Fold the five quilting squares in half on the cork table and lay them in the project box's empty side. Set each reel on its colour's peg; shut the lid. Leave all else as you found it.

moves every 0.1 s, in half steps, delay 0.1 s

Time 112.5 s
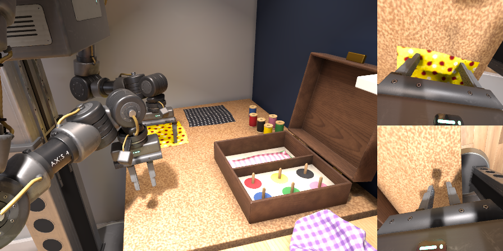C526 R468605379507600501403507476031e425561316 L469616448502600491402500480095e400570488

L512502441
L512502441
L514502441
L512502441
L512502443
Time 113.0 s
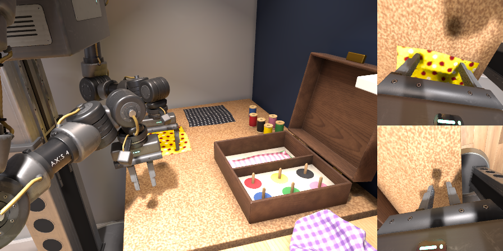C526 R468605379507600501403507476031e425561316 L472616435502600491402500480095e410571485

L511502449
L509502456
L506502466
L503502478
L503502488
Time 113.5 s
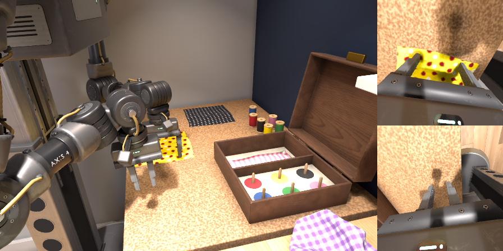C526 R468605379507600501403507476031e425561316 L474616426502600491402500480095e415571482

hold
hold
hold
L500496498
L500488500498500500497
R498500504 L495476510
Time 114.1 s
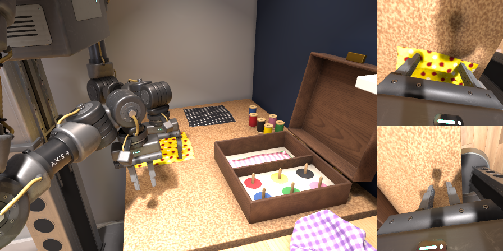C526 R468605379507600501403507476031e425561316 L474616424502600490402500480095e416571481

R495500512 L489470521498500498486
R488502531 L476472539498500498500
R481506549500502502500 L461480552498500500486
R474508562498502504500 L452488561496500500500
R474508568498502504500e533518544 L448492561496500500488
